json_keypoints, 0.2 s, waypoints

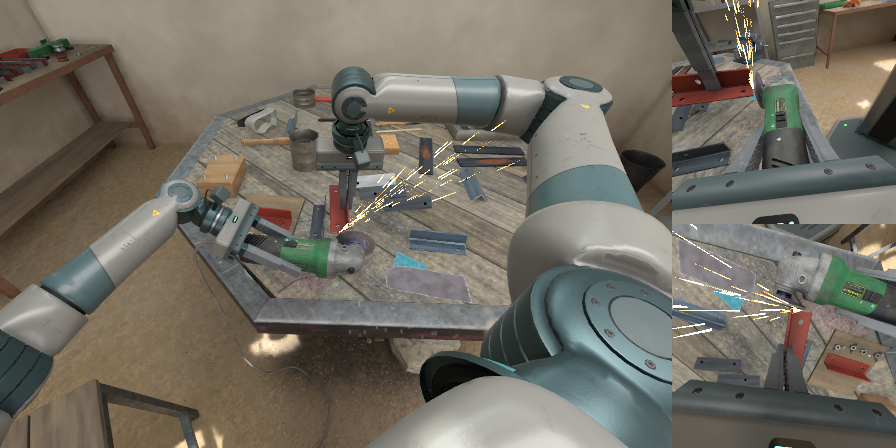R 518 -402 160, 11 -7 -99, 60 80 1, 3. L 494 -246 103, -61 -60 -52, -70 71 0, 60. Base. Head -39 44. Camera 122 -55 603, 56 -45 -70, -62 -78 0
{"right": {"points": [504.5, -394.3, 278.5, 510.7, -411.7, 159.4, 524.6, -393.0, 159.7]}, "left": {"points": [567.1, -174.2, 165.1, 465.8, -217.4, 102.9, 521.7, -274.3, 102.5]}, "base": [0.0, 0.0, 0.000], "head": [-0.673, 0.766]}

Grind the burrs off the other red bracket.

{"right": {"points": [501.7, -394.6, 278.5, 508.8, -410.9, 159.4, 520.9, -394.5, 159.6]}, "left": {"points": [567.9, -172.1, 169.1, 471.5, -223.3, 108.4, 521.6, -271.5, 109.4]}, "base": [-0.4, 0.2, 0.000]}
